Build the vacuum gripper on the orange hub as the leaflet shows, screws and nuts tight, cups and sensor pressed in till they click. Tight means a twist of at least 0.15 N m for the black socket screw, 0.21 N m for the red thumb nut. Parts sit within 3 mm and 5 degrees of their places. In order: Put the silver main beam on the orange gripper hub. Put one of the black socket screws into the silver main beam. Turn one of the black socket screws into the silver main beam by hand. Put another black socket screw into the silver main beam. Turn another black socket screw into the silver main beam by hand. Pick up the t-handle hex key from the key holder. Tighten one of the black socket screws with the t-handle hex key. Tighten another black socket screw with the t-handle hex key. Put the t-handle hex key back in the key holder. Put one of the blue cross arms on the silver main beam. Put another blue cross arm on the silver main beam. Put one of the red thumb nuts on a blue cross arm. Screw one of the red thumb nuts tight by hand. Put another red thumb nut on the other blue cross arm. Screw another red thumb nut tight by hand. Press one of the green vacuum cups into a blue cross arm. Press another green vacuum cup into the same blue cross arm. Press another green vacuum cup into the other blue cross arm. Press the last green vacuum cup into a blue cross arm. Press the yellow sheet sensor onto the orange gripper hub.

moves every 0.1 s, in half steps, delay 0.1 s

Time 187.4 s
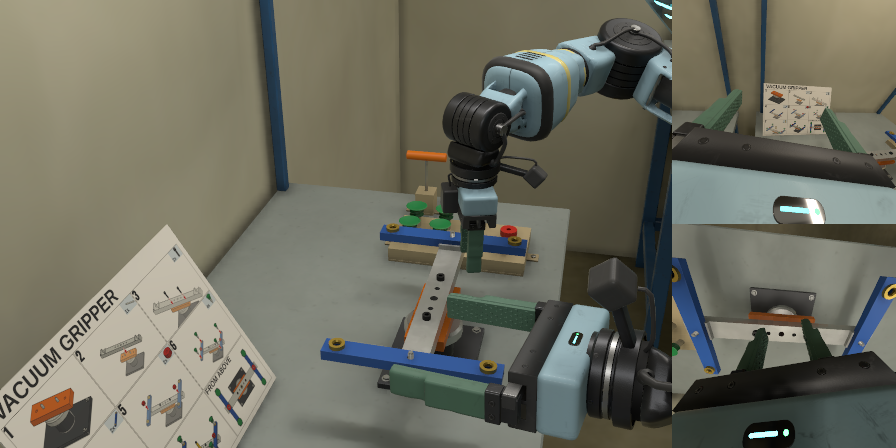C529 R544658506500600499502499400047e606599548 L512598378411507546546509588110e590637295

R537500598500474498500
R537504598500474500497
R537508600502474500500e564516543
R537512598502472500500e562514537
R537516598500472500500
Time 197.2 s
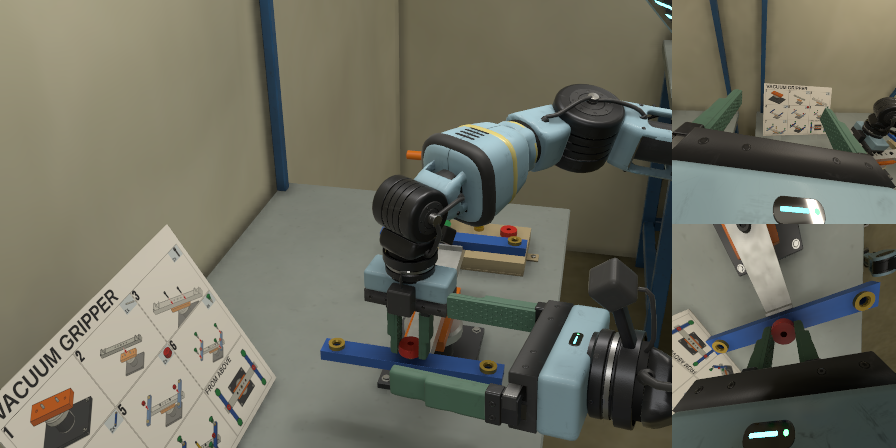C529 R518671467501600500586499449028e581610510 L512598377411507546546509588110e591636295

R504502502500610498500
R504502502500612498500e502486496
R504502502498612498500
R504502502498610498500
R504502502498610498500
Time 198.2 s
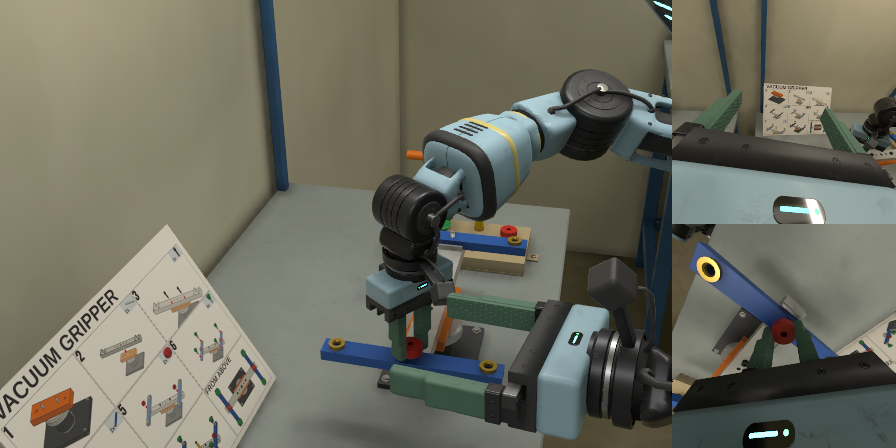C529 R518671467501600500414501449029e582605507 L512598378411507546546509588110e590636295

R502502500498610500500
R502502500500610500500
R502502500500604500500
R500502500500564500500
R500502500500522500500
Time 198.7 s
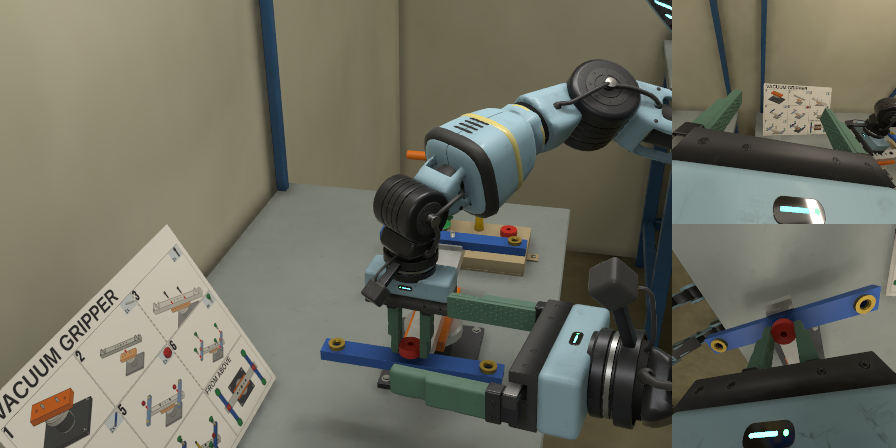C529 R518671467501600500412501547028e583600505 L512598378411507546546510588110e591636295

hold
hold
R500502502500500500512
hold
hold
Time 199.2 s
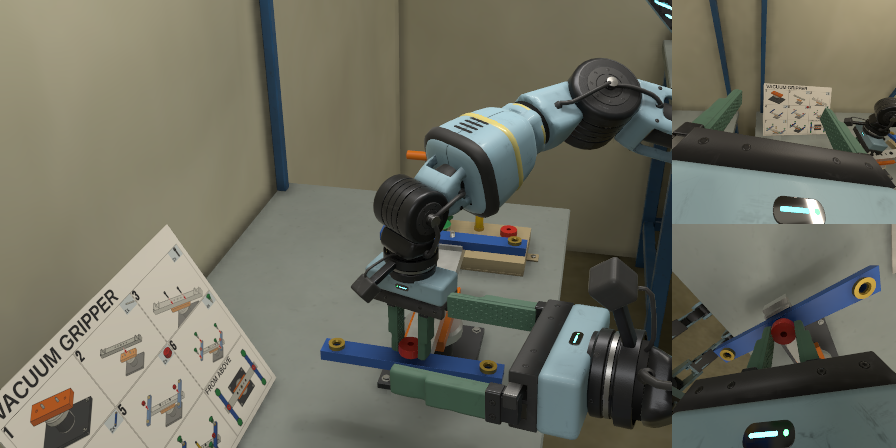C529 R518671467501600500417501555035e583600505 L512598378411507546546510588110e591636295

hold
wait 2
R498500498500492500500
R498500498500456500500
R500500500500418500500
R500500502500400500500
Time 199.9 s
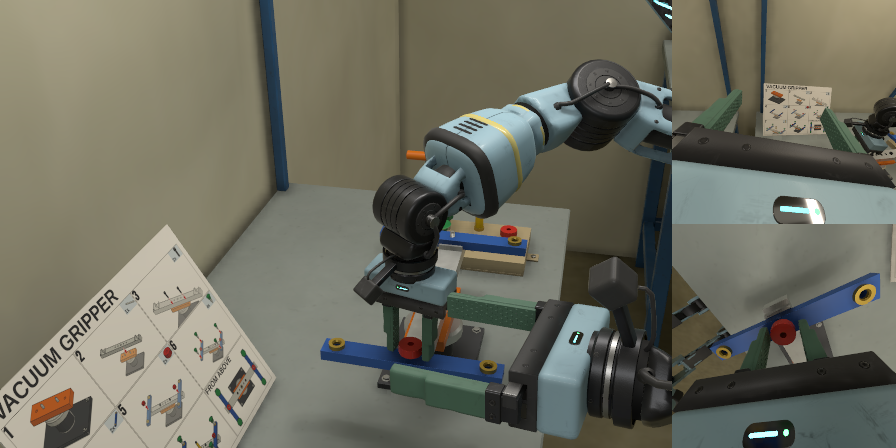C529 R518671467501600500410501543040e583601505 L512598378411507546546510588110e591636295

R500500500500396500500
R500500500500396500500e498508504
R500500500500396500500
R500500500500396500500
R500500500500396500500
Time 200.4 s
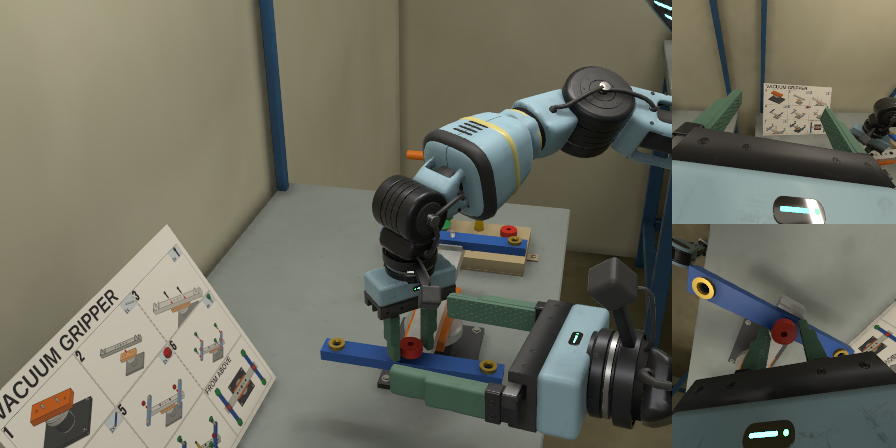C529 R518671467501600500413501451040e582604507 L512598378411507546546510588110e590636295

R500500500500396500500
R500500498500396500500
R500502498500396500500
R500502500500396500500
R500500500500396502500
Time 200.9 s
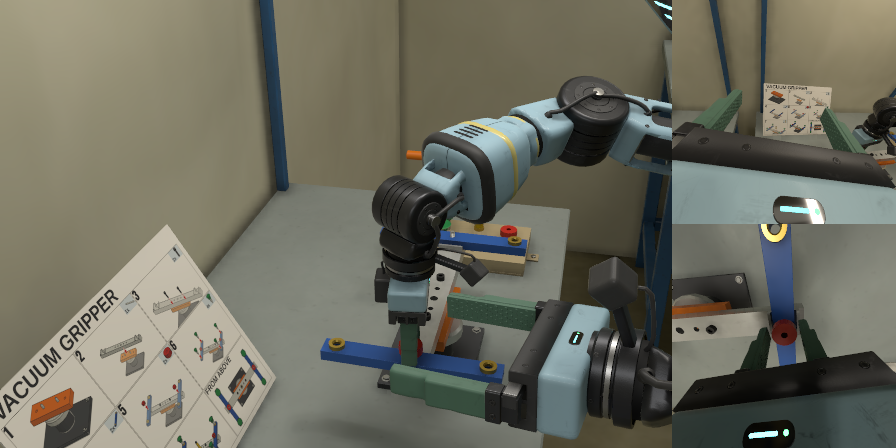C529 R518671467501600500493500400040e582608508 L512598378411507546546510588110e590636295

R500500500500396500500e500504502
R500500500500396500500
R500500500500396500500
R500500500500396500500
R500498500500396500500
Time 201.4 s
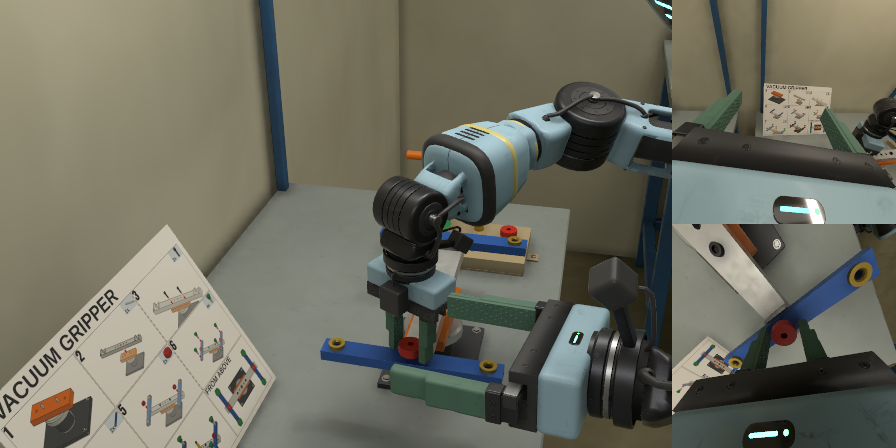C529 R518671467501600500579499438040e581610510 L512598378411507546546510588110e591636295

R500500500500396500500
R500500500500396500500
R500500500500396500500
R500500500500396500500
R500502500500396500500e500500500
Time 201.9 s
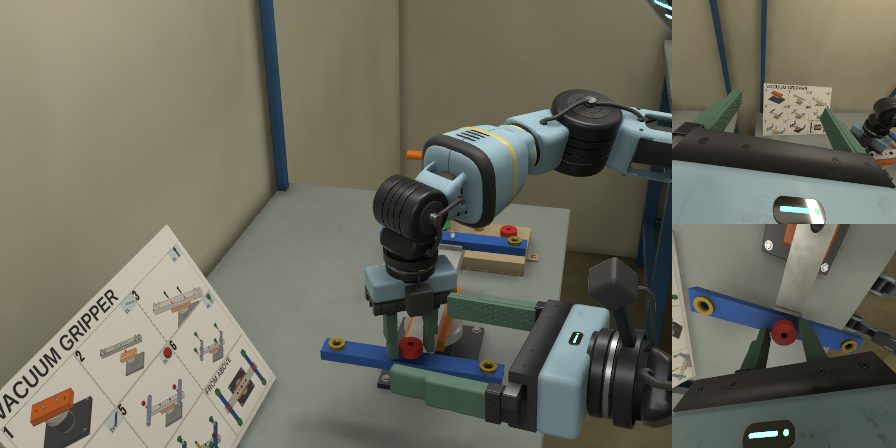C529 R518671468501600500595500531040e581613511 L512598378411507546546510588110e591636295

R500500500500396502500
R500498498500394502500
R500500500500396500500
R500500500502396500500
R500500500502404500500
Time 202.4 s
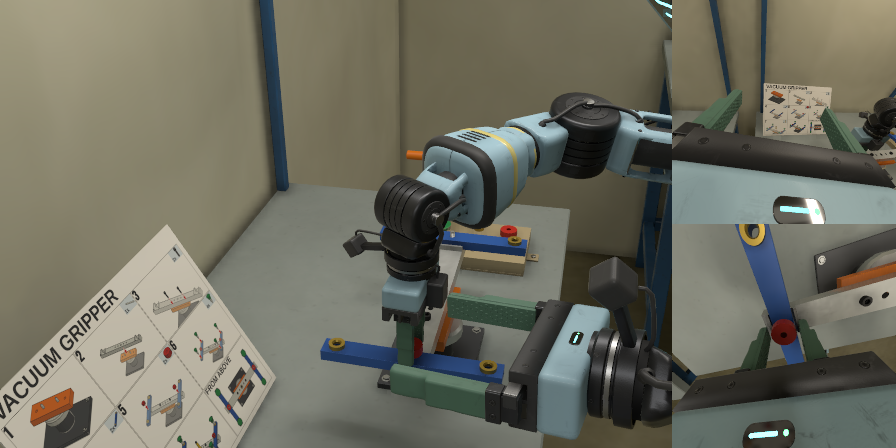C529 R518671467500600499527501596040e581614511 L512598378411507546546510588110e591636295

R500502500500440500500
R500500500500478500500
hold
R500500500500500500460
hold
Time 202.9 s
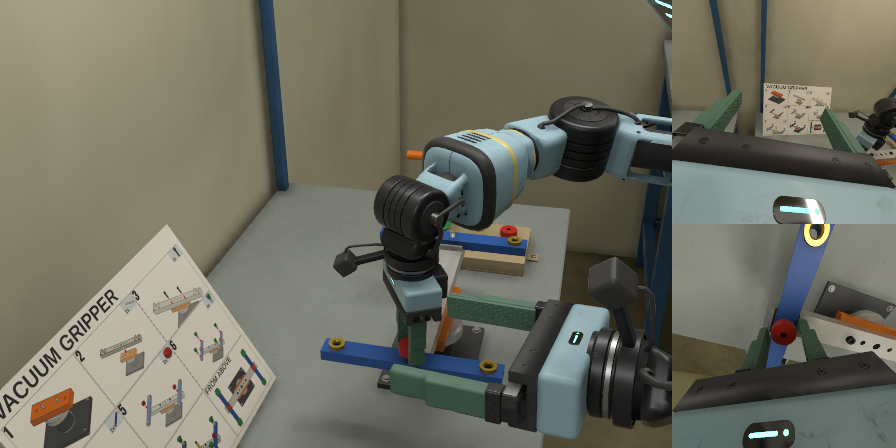C529 R518671467500600500480500598040e581615511 L512598378411507546546510588110e591636295

hold
hold
R500500500500508500500
R500500500500544500500
R500500500500584500500
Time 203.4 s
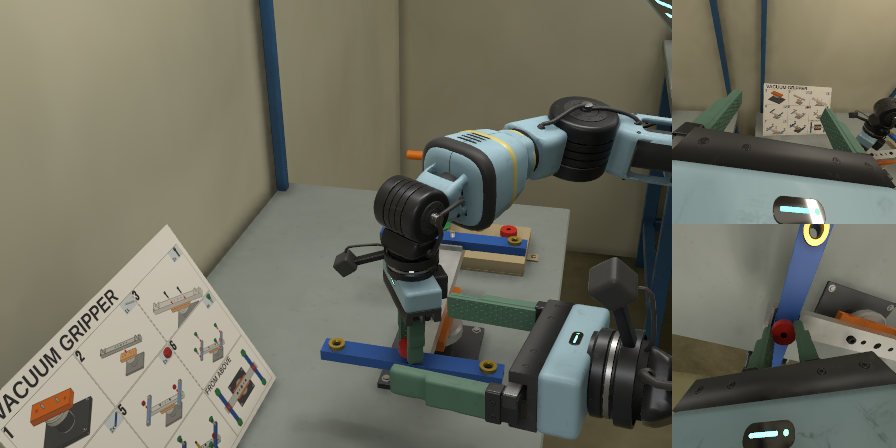C529 R518671467500600499482501598029e581615511 L512598378411507546546510588110e591636295

R500500500500602500500
R500500500500606500500
R500500500498606500500e500488498
R500500500498606500500
R500500502498606500500
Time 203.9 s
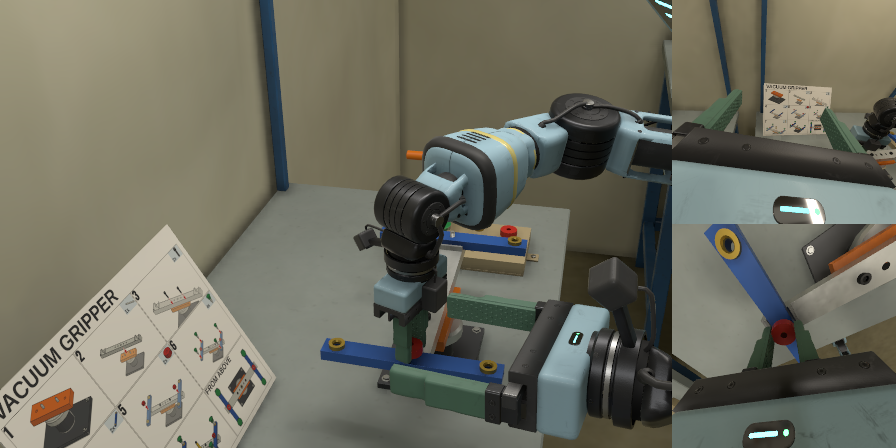C529 R518671467500600500558500581029e581613511 L512598378411507546546510588110e591636295

R500500502498606500500
R500500502498606500500
R500500502498608500500
R500500502498608500500
R500500502498606500500e502486498
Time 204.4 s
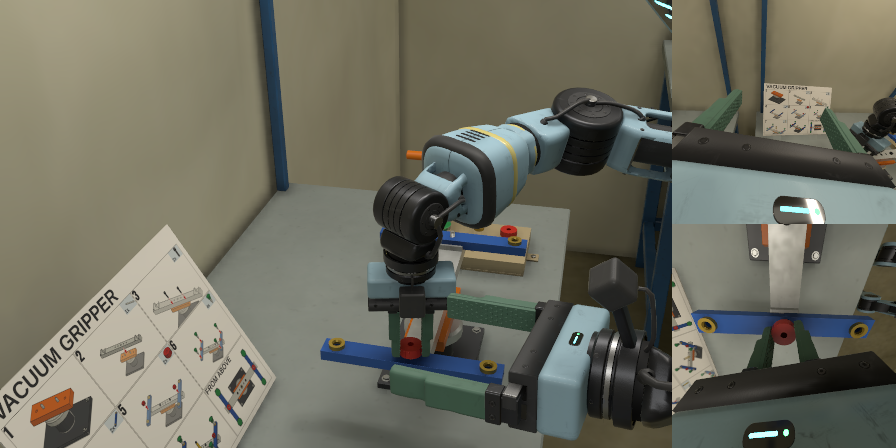C529 R518671467501600501599499485029e581612510 L512598378411507546546509588110e591636295

R500500502500606500500
R500502502500606500500
R500502502500606502500
R500502502500606500500
R500502502500606500500
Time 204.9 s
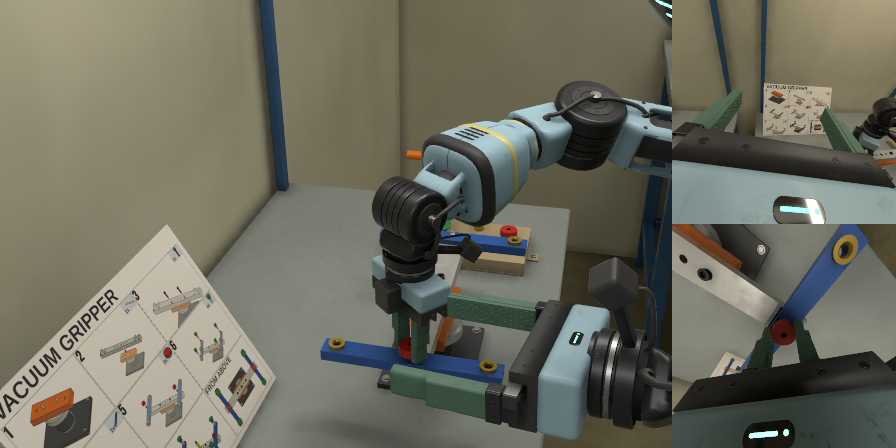C529 R518671467501600500541500409029e581609509 L512598378411507546546510588110e591636295

R500502502500606502500
R502502502500606500500
R502502502500606500500e502484496
R500502502500606500500
R500502502500606500500
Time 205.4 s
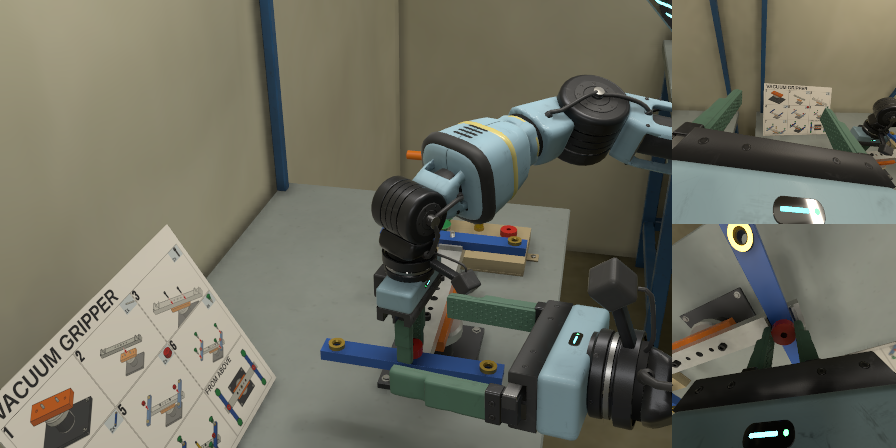C529 R518671467501600500446501416029e582606508 L512598378411507546546509588110e591636295

R500502502500606500500
R500502502500606500500
R500502502500606500500
R500502502500606500500
R500502502500606500500e505480488
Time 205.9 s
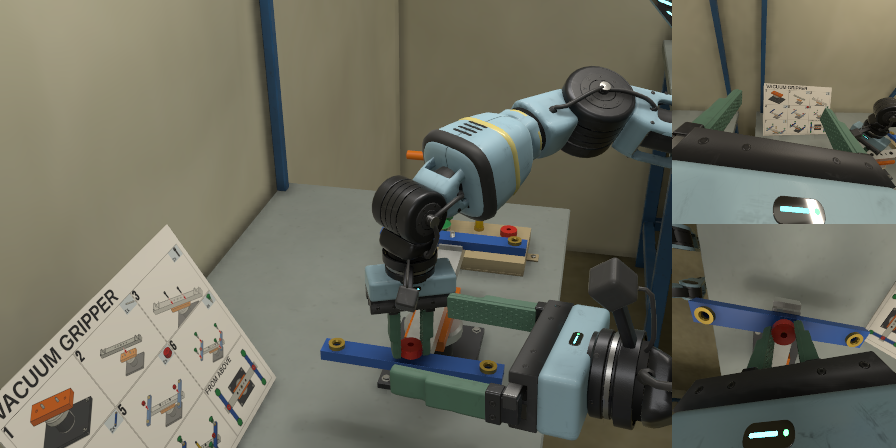C529 R518671467501600499400501500029e582603506 L512598378411507546546509588110e591636295

R500502502500600500500
R500502502500562500500
R500502502500522500500
hold
hold
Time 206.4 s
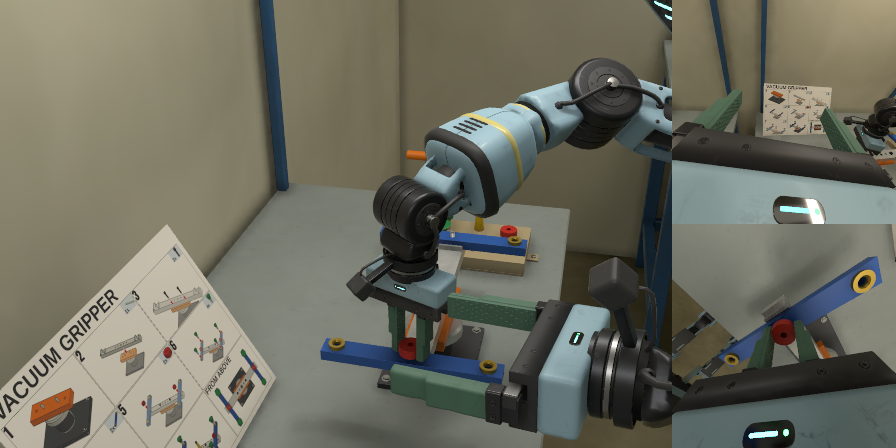C529 R518671467501600499422501563028e583600504 L512597378411507546546509588110e590636295

R500500500500500500500
hold
hold
hold
R500500500500500500512
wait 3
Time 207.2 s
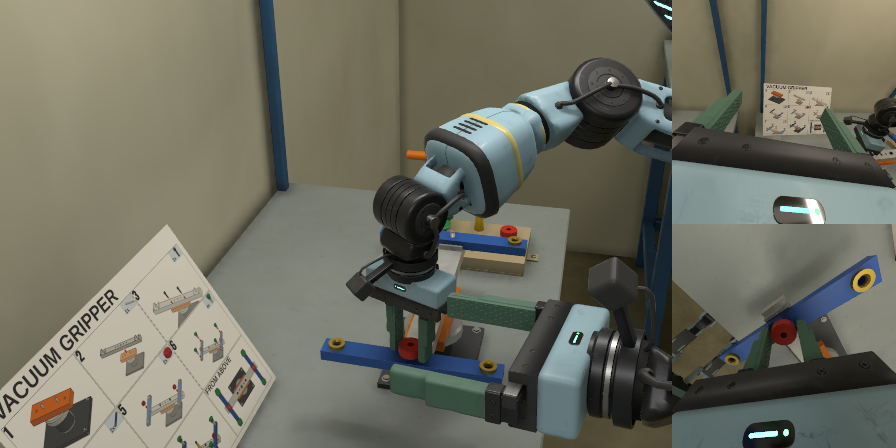C529 R518671467501600499423501563041e583600504 L512598378411507546546510588110e590636295

R500500500500496500500
R500500502500464500500
R500502502500422500500
R500502502500398502500
R500502500500394502500
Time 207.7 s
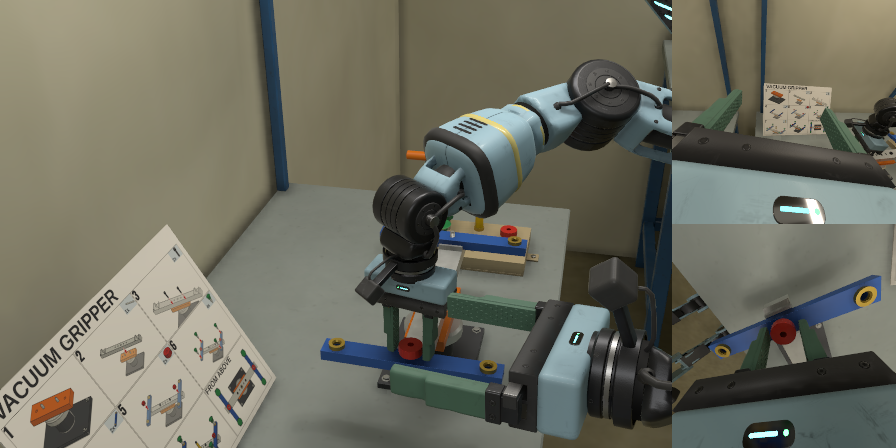C529 R518671467501600499408501539041e583601505 L512598378411507546546510588110e590636295

R500500498502394502500
R500500498500394502500
R500500500500394500500
R500500500500394500500
R500500498500394502500
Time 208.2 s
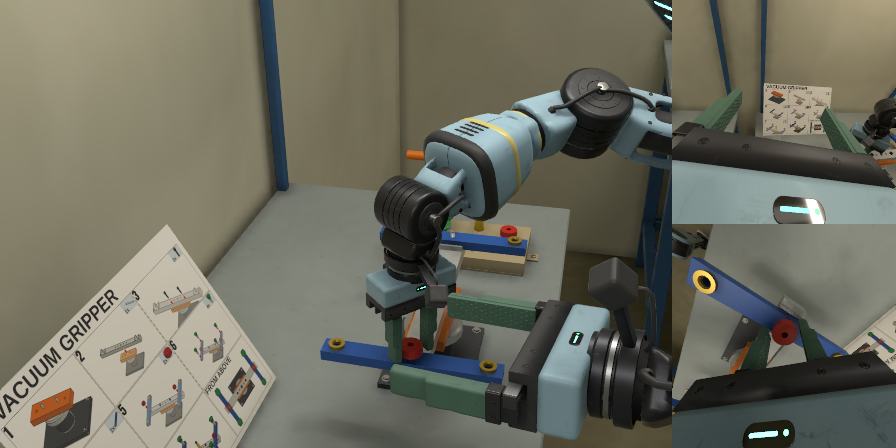C529 R518672467500600499412500452041e582605508 L512598378411507546546509588110e590636295

R500500500500396502500
R500500500500396502500e496504502
R498500500500394500500
R500498498500394502500
R500502500500394502500
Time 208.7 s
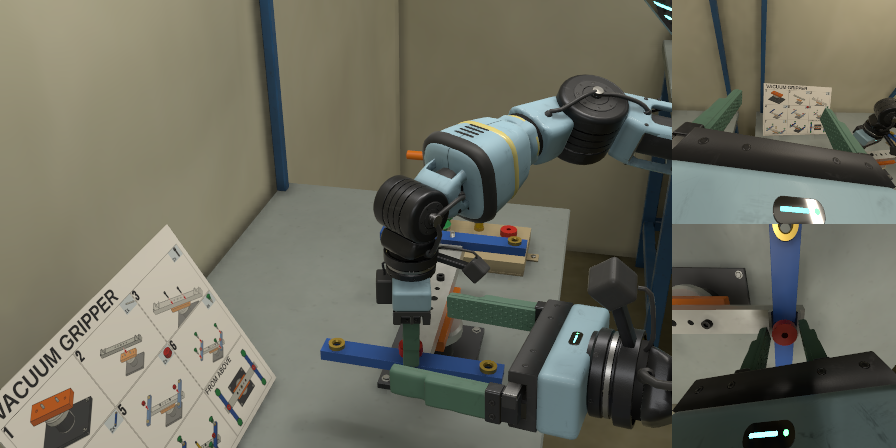C529 R518671467500600498502498400041e582608509 L512598378411507546546510588110e590636295

R500500502500394502500
R500500500502394500500
R500500498502394500500
R500502498500394502500
R500500500500394502500
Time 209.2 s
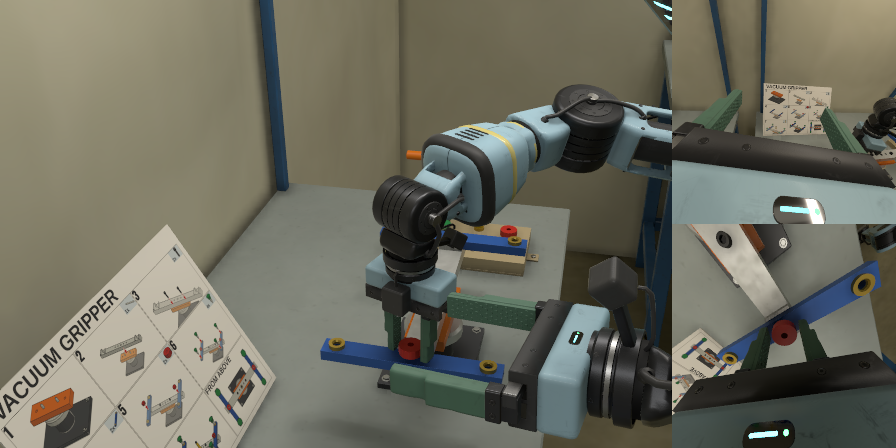C529 R518672467501600499585499448041e581611510 L512598378411507546546510588110e590636295

R500500502500394500500
R500500500500394500500
R500500498500396500500e500502498
R500500500500396502500
R500500500500394502500
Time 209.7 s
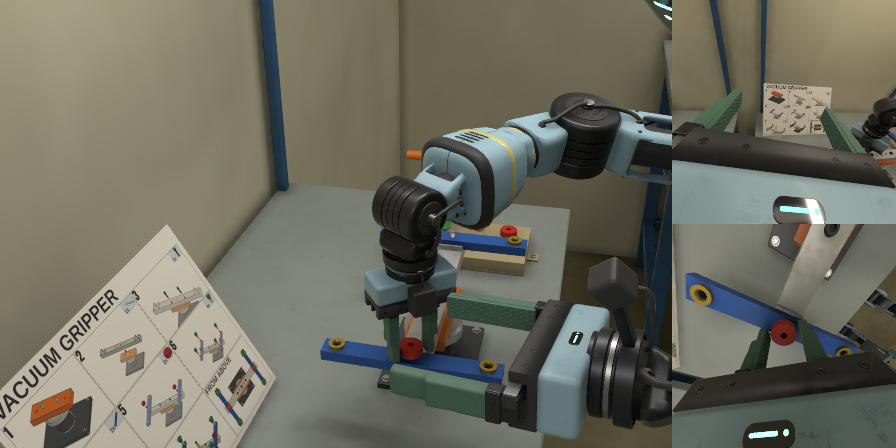C529 R518672467501600499590499543041e581614511 L512598378411507546546510588110e590636295

R500502500500394500500
R500500500502394500500
R500500500500394502500
R500500500500396502500
R500500500500430500500
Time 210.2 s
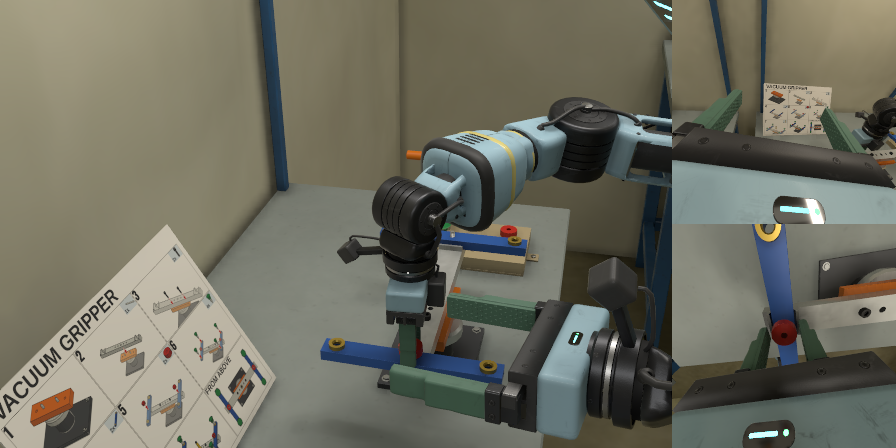C529 R518672467501600499513501599041e581616511 L512598378411507546546509588110e590636295

R500500500500472500500
R500500500
R500500500500500500460
hold
hold
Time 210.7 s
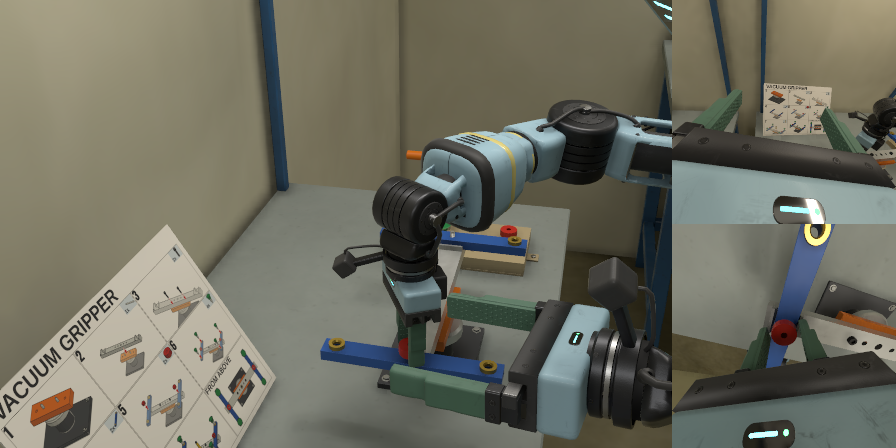C529 R518672467501600499481501598037e581616511 L512598378411507546546510588110e590636295

hold
R500500500502504500500
R500500500500536500500
R500500500500578500500e500488498
R500500500500600500500
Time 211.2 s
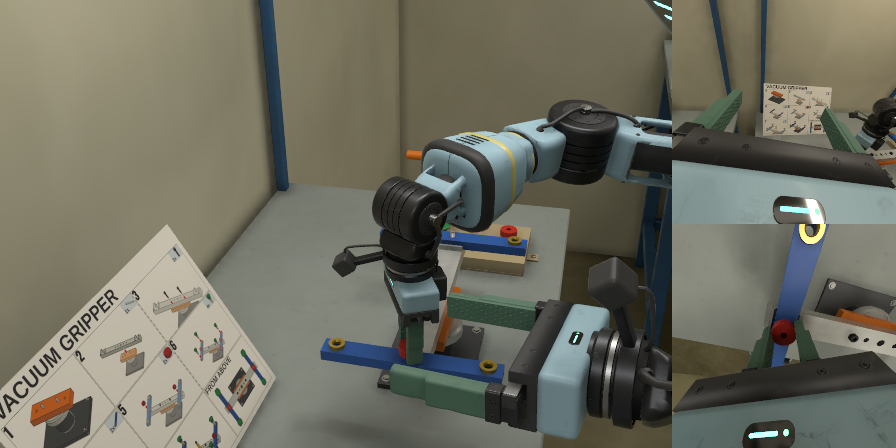C529 R518672467501600499492501600029e581616511 L512598378411507546546510588110e590636295

R500500500500606498500
R500500500498606498500
R500500500498606498500
R500500500498606498500
R500500500498606500500
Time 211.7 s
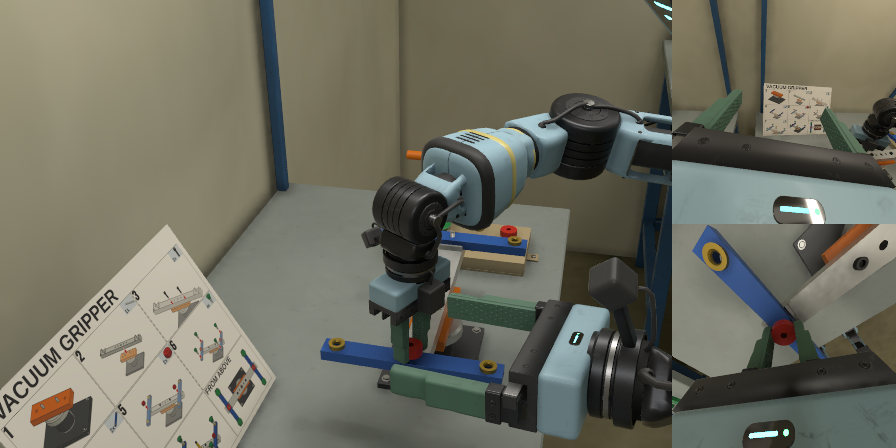C529 R518672467501600499578500563029e581614511 L512598378411507546546509588110e590636295

R500500500498606498500
R500500500498606498500
R500500500498606500500e502486500
R500500500498606498500
R500500500498606498500
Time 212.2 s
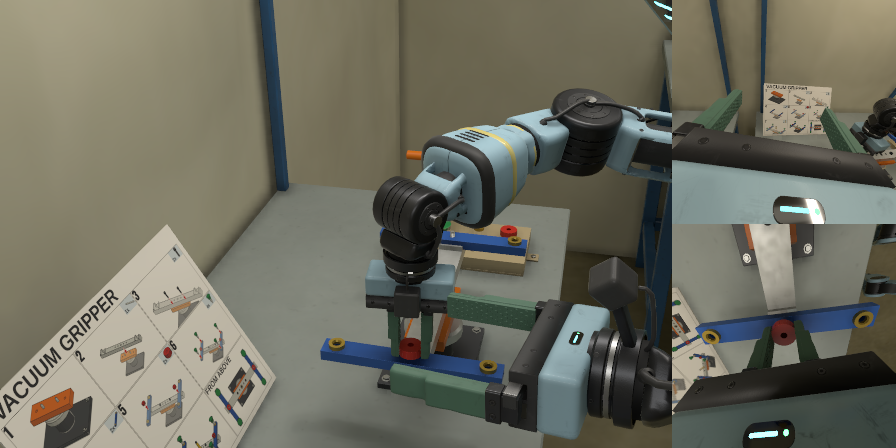C529 R518672467500600499595499469029e581612511 L512597378411507546546510588110e590636295

R500500500498606498500
R500500500498608498500
R500500500498608498500
R500500500498606498500
R500502500498606498500e502484494
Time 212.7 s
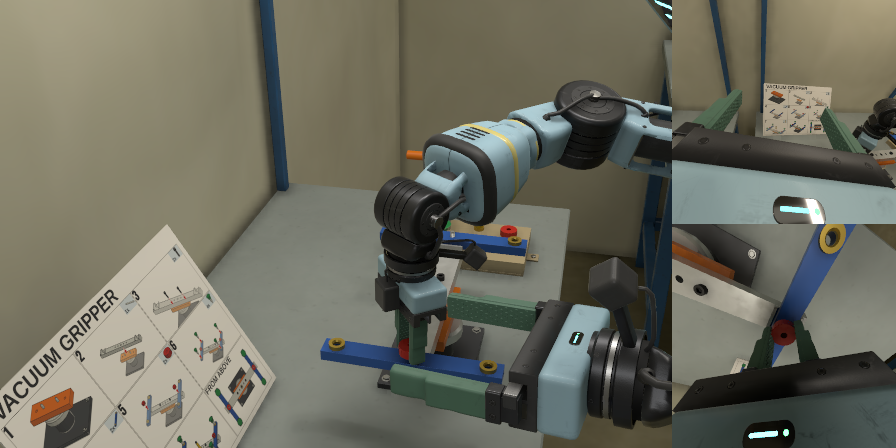C529 R518672467500600499525499403029e582609510 L512598378411507546546510588110e591636295

R500502502498606498500
R500502502498606498500
R500502502498606498500
R500502502496606500500
R500502502498606500500
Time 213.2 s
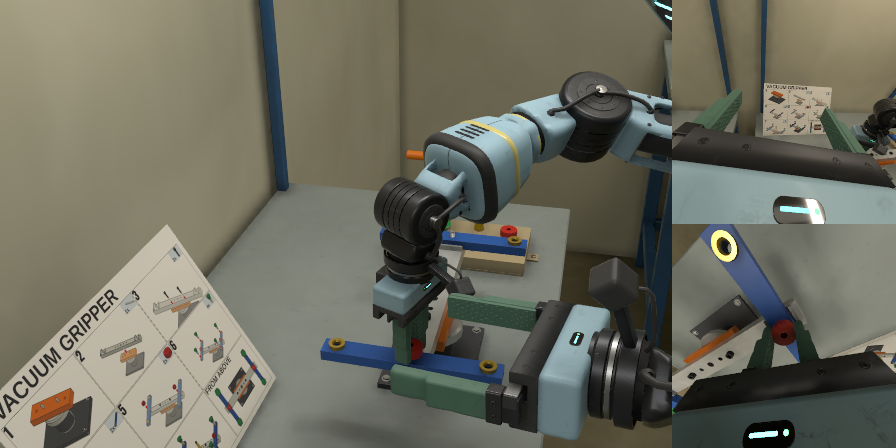C529 R518672467500600500440500420029e582606508 L512598378411507546546509588110e590636295

R500502502498606500500
R500502502498606500500
R500502502498606500500
R500502502498606500500
R500502502498604500500e504484492
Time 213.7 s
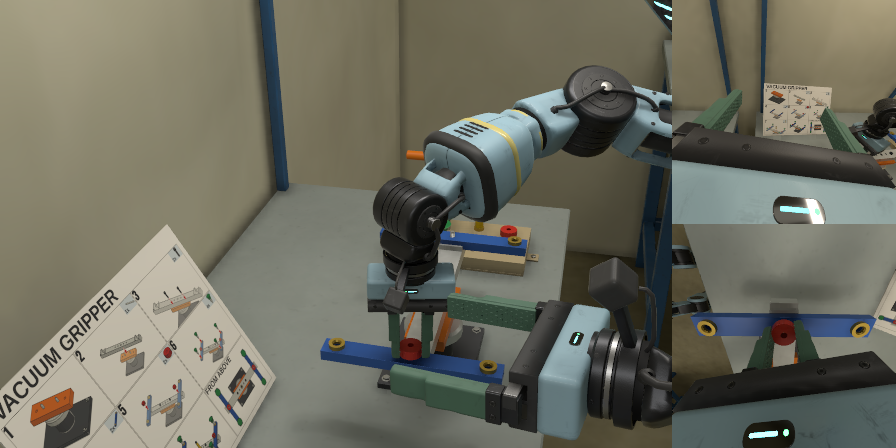C529 R518672467501600500401501517029e582603506 L512598378411507546546509588110e590636295

R500502502498570500500
R500502502500528500500
hold
hold
R500502502500500500512
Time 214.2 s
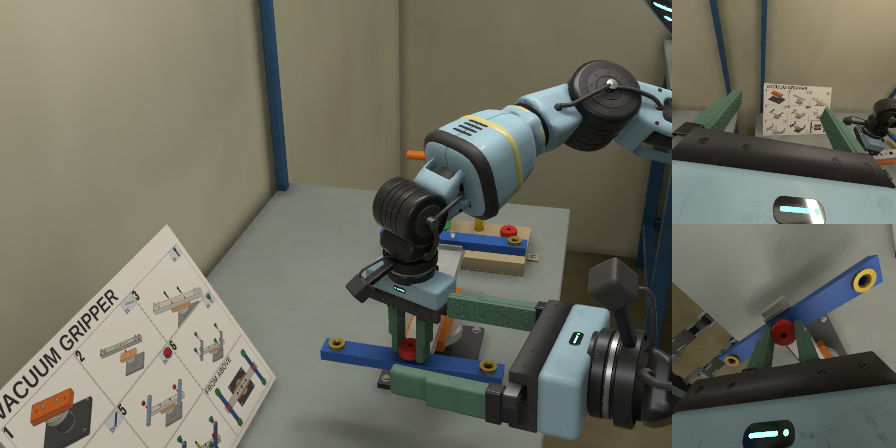C529 R518672467501600500423501564029e583600504 L512598378411507546546509588110e590636295

hold
hold
hold
R500500500500496500500
R500500500500464500500
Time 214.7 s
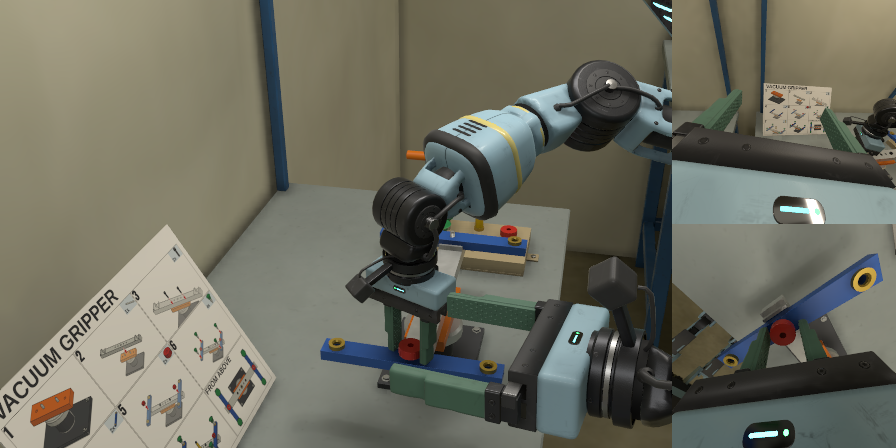C529 R518672467501600500423501564041e583601504 L512598378411507546546510588110e590636295

R500500500498422500500
R500500498498400500500
R500500500500394500500
R500500500500394502500
R500500500500394500500
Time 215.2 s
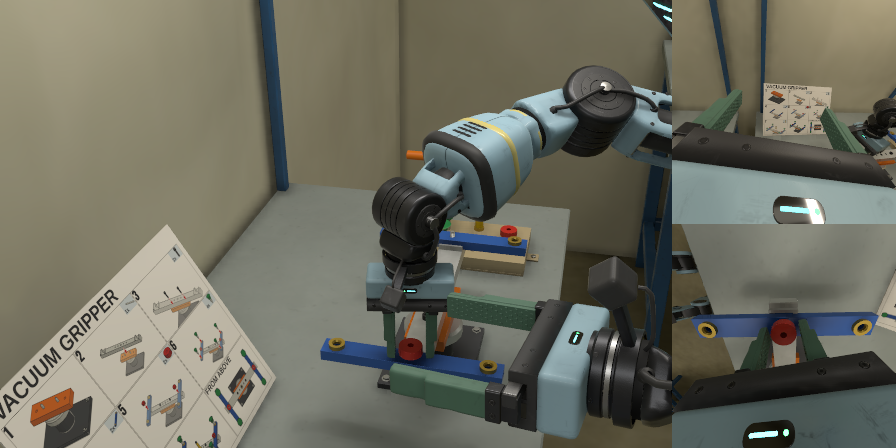C529 R518672467501600499400501500041e582604506 L512598378411507546546510588110e590636295

R500498500500394500500
R500500498500394500500
R500500500500394500500e500506504
R500500500500394502500
R500500498500394502500
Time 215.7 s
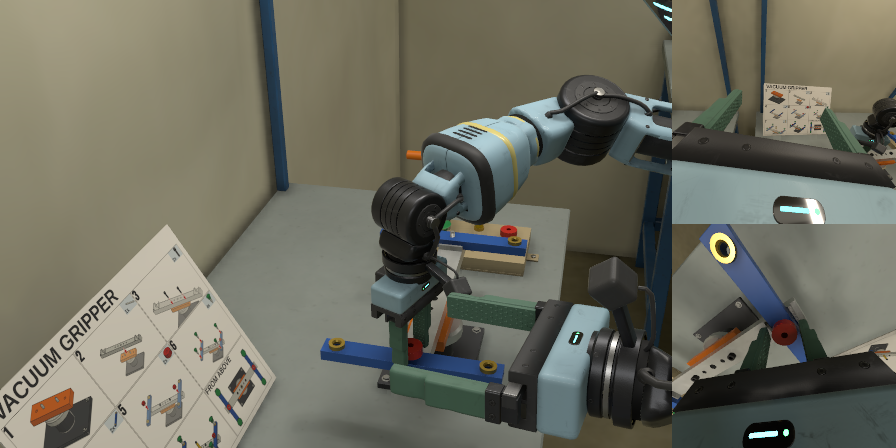C529 R518672467501600500437501422041e582607508 L512598378411507546546510588110e590636295

R500502500500394500500
R500500500500394500500
R500500500500394500500
R500500500500394500500
R500500500500394500500
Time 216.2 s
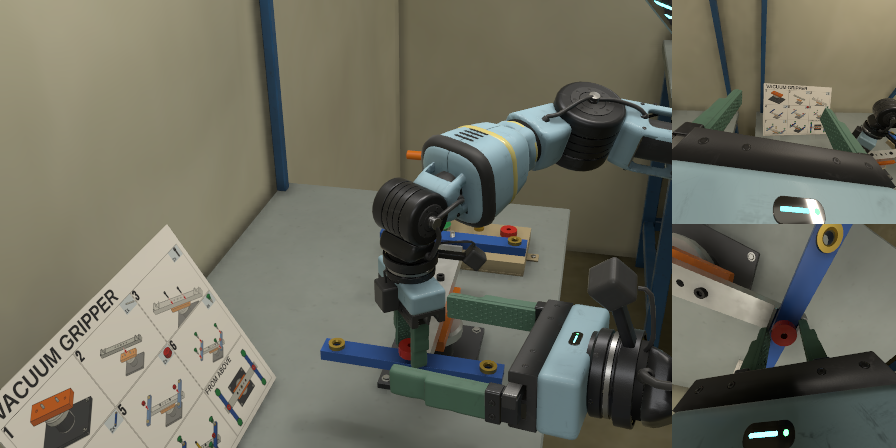C529 R518672467501600500532499405041e581610509 L512598378411507546546509588110e591636295

R500500500500394500500
R500500500500394500500e502500502
R500500500500394500500
R500500498500394500500
R500500500500394500500
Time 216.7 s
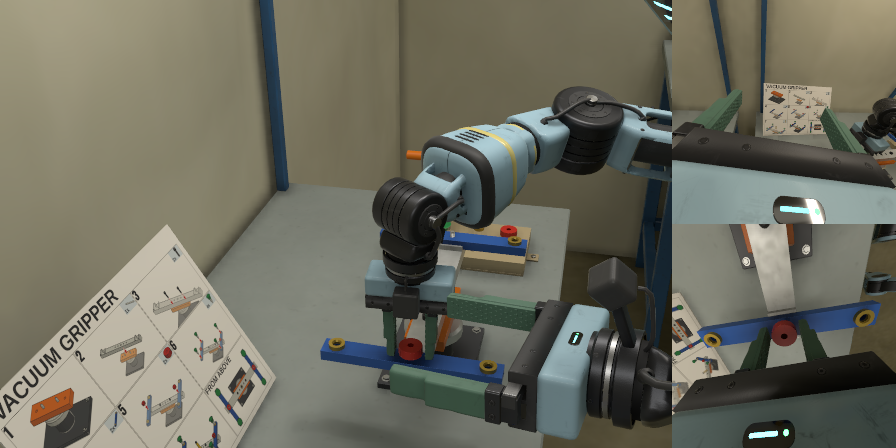C529 R518672468501600500599499485041e581612510 L512598378411507546546510588110e590636295

R500500500500394500500
R500500500500394500500
R500500500500394500500
R500500500500394500500
R500500500500394500500
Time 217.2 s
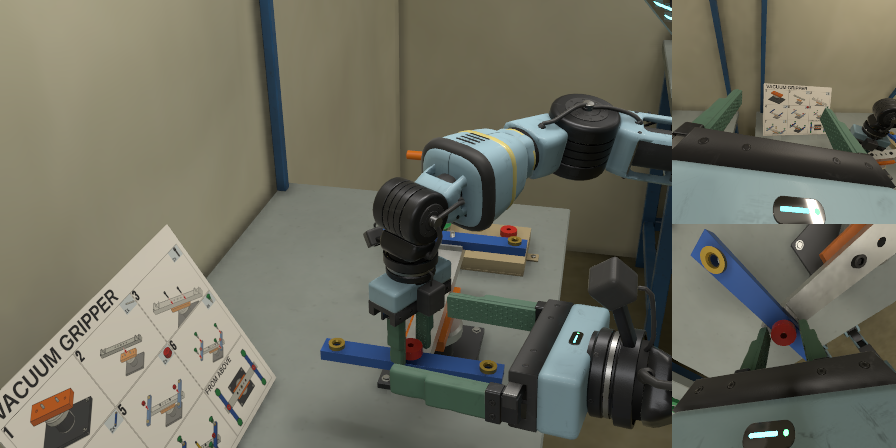C529 R518672468501600500566499575041e581614511 L512598378411507546546510588110e590636295

R500500500500394500500
R500500500500398500500
R500500500500430500500
R500500500500472500500
hold
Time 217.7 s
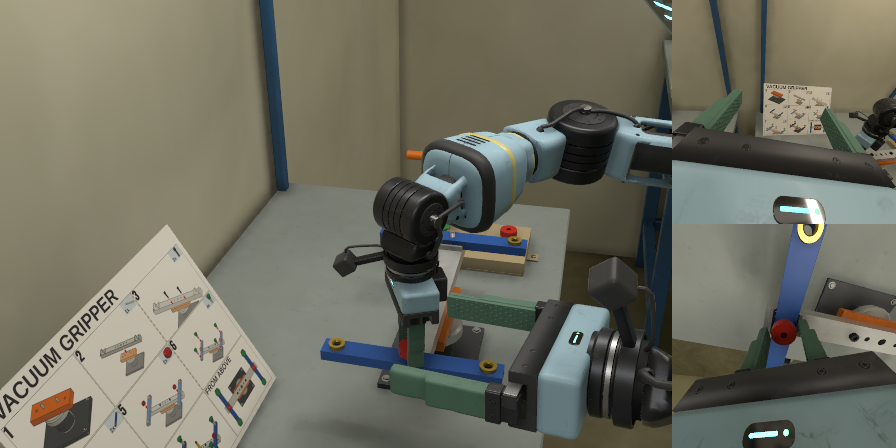C529 R518672467501600500483500599041e581616511 L512598378411507546546510588110e590636295

R500500500500500500460
hold
hold
hold
R498500500500504500500
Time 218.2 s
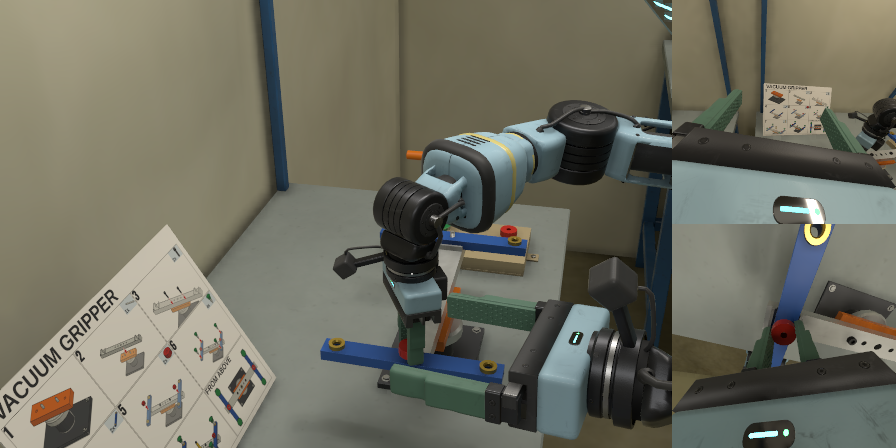C529 R518672467501600500481501598030e581616511 L512598378411507546546510588110e590636295

R498500500500536500500e502490498
R498500500500578500500
R500500500500600500500
R500500500500606500500
R500500500500606500500
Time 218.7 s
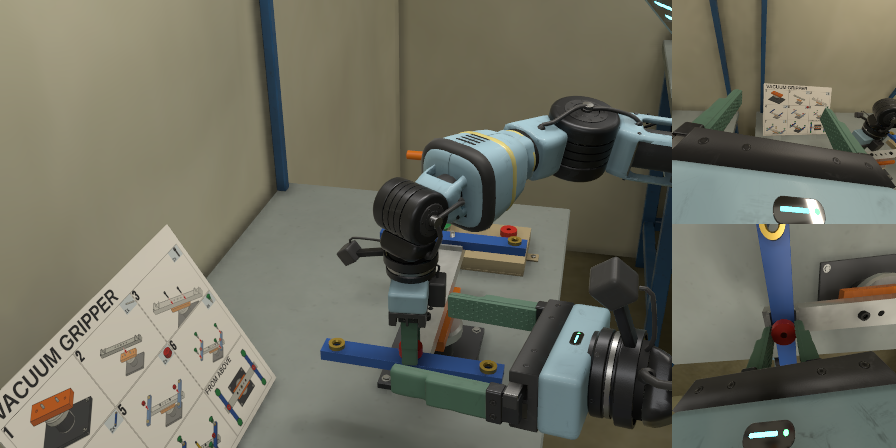C529 R518672467501600500528500596029e581615511 L512598378411507546546510588110e590636295

R500500500500606500500
R500500502500606500500
R500502502500606500500
R500502502500608500500
R500502502500608500500e500488496
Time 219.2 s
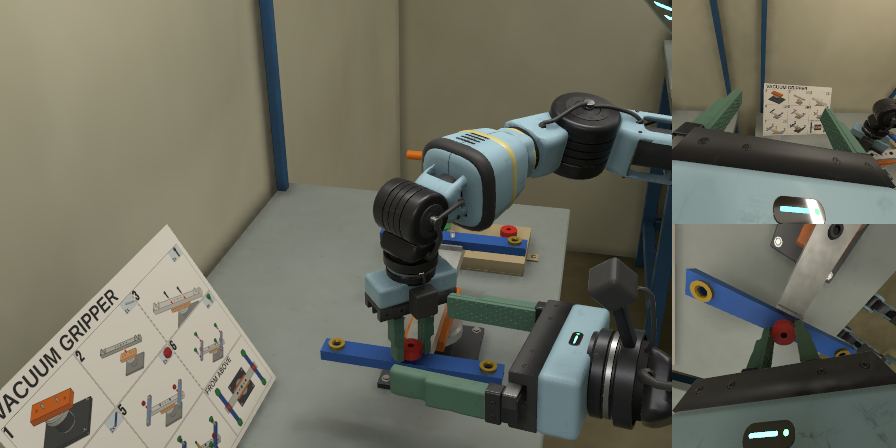C529 R518672467501600500596499528029e581614511 L512598378411507546546509588110e590636295

R500502502500606500500
R500502502500606500500
R500502502500606500500
R500502502500606500500
R502502502500606500500
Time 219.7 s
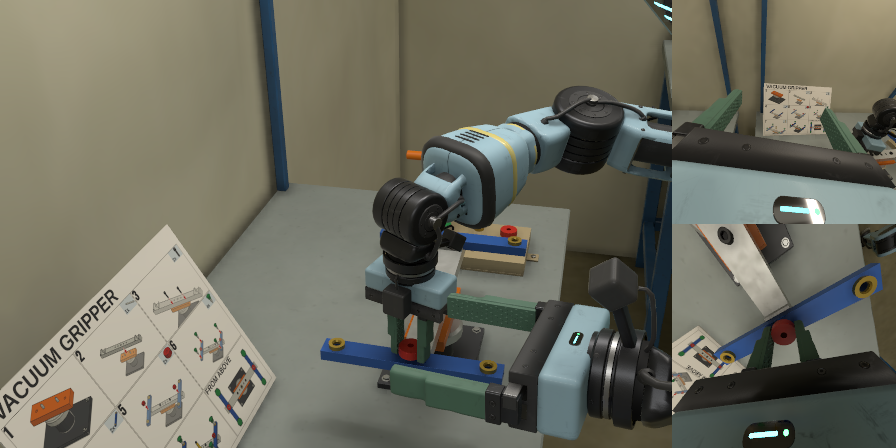C529 R518672467501600500576499435029e581611510 L512598378411507546546509588110e590636295

R502502502500606500500
R502502502500606498500e502486494
R502502502500606498500
R502502502500606500500
R502502502500606500500
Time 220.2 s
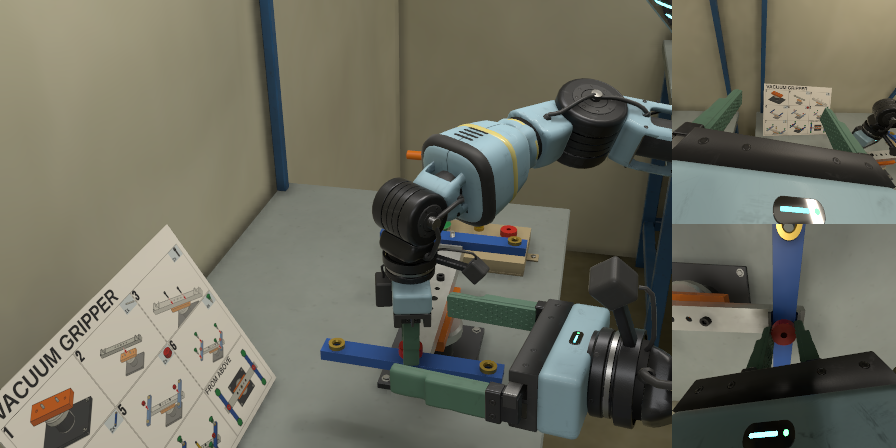C529 R518672467501600500486500401029e582608509 L512597378411507546546510588110e591636295

R502502502500606498500
R502502502498606498500
R502502502500606500500
R502502502500606500500e504482494
R500502502500606500500
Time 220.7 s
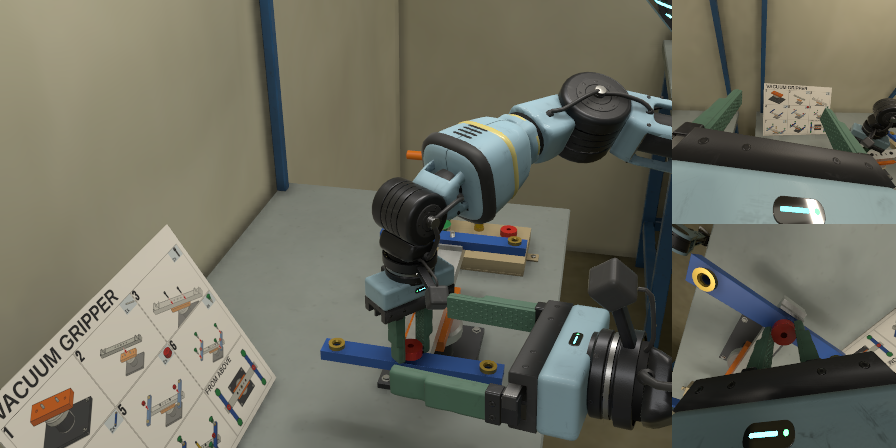C529 R518672467501600499409501458029e582606508 L512598378411507546546509588110e591636295

R500502502500606500500
R500502502500606500500
R500502502500604500500
R500502502500572500500
hold
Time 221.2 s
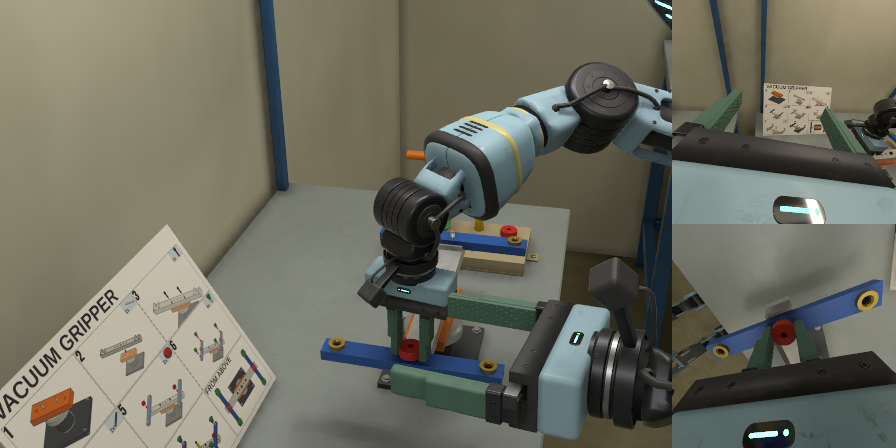C529 R518672467500600499415501553029e583601505 L512598378411507546546509588110e591636295

hold
R500502502500500498500
hold
hold
R500502502500500500511
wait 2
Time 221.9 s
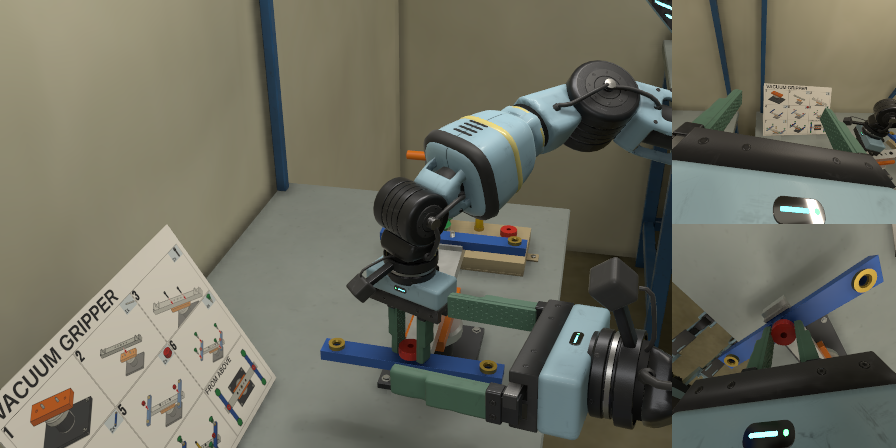C529 R518672467500600499423501563030e583601505 L512598378411507546546510588110e591636295

hold
R500500498500496500500
R500500498500462500500
R500500500502422500500
R500500500500400500500
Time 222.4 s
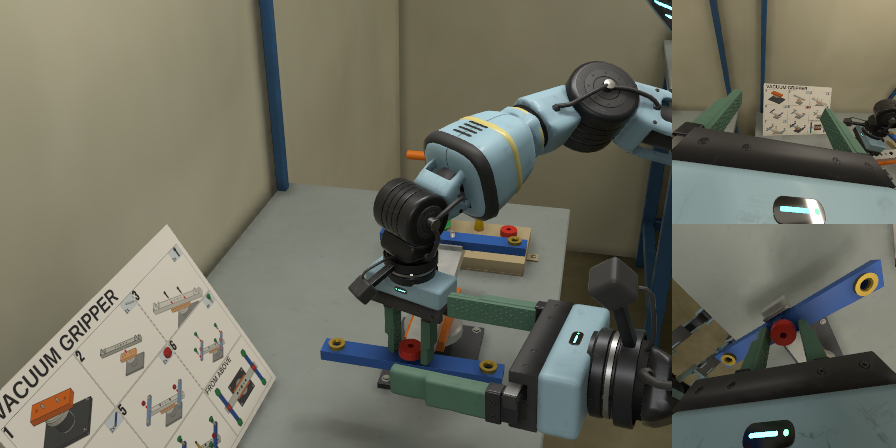C529 R518672467500600499420501560040e583602505 L512598378411507546546510588110e591636295

R500500500500394500500
R500500500500394502500
R500500500500394502500e500504506
R500500500502394500500
R500500498502394500500
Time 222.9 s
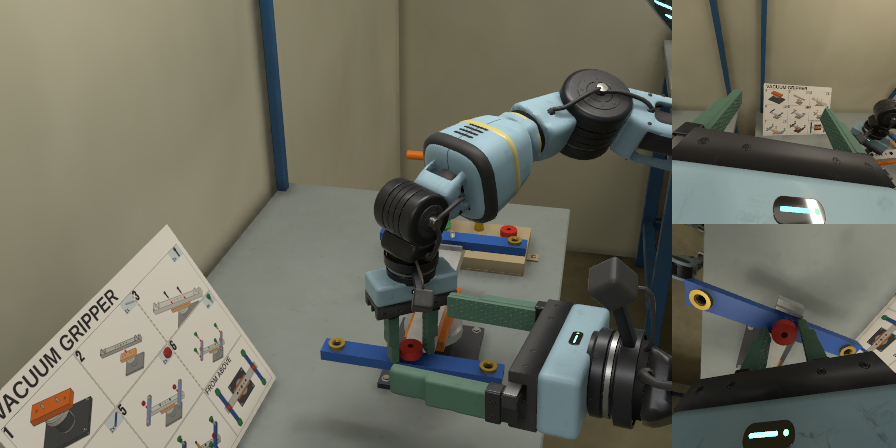C529 R518672468500600499408500461040e582605508 L512597378411507546546510588110e591636295

R500502498500394500500
R500500500500394502500
R500500500500394502500
R500500500500394500500
R500500500500394500500
